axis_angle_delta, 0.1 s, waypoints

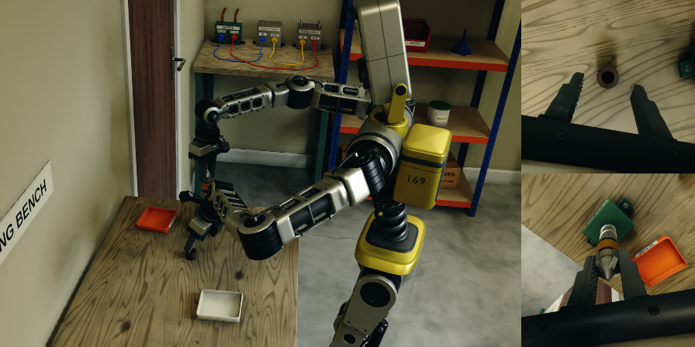R 531 68 1025, 0 0 -100, 29 96 0, 25. L 481 241 910, 39 -6 -92, -15 -99 0, 56. Base. Camera -158 1490 1927, 30 -82 -49, -93 -37 6

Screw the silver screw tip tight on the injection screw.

right position: 0.1 0.0 0.0; rotation: 0.00 0.00 -1.00 26.4; gripper: 0.0
left position: 0.1 -0.1 0.0; rotation: 0.38 0.90 -0.24 0.8
base: 0.0 0.0 0.0
